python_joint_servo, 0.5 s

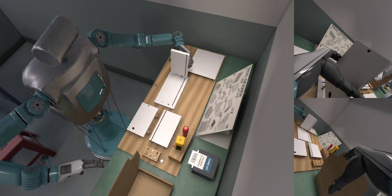R joints 63 108 -56 122 141 -33 -49, 416 -356 308, 32 28 -91, 68 59 42, 96, tips 15 -12 123, 21 106 124, 4 106 125. L joints 39 45 6 35 -62 91 168, 506 446 169, 0 -99 -11, -100 0 0, 96, tips 19 20 120, 21 -106 122, 3 -106 124. Torso joints 305. Base. Camera 800 -371 1172, -32 42 -85, 89 45 -11
right.servo_j([1.108, 1.880, -0.983, 2.122, 2.453, -0.579, -0.849])
right.gripper.move(0.096)
right.move_thumb(0.015, -0.012, 0.123)
right.move_index(0.021, 0.106, 0.124)
right.move_middle(0.004, 0.106, 0.125)
left.servo_j([0.681, 0.790, 0.108, 0.620, -1.079, 1.588, 2.924])
left.gripper.move(0.096)
left.move_thumb(0.019, 0.020, 0.120)
left.move_index(0.021, -0.106, 0.122)
left.move_middle(0.003, -0.106, 0.124)
torso.move(0.305)
base.move(0.000, 0.000, 0.000)

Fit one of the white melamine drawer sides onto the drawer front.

right.servo_j([1.110, 1.882, -0.984, 2.123, 2.454, -0.578, -0.851])
left.servo_j([0.715, 0.782, 0.089, 0.543, -1.091, 1.608, 2.873])
left.move_thumb(0.018, -0.007, 0.126)
left.move_index(0.022, -0.086, 0.125)
left.move_middle(0.005, -0.086, 0.124)
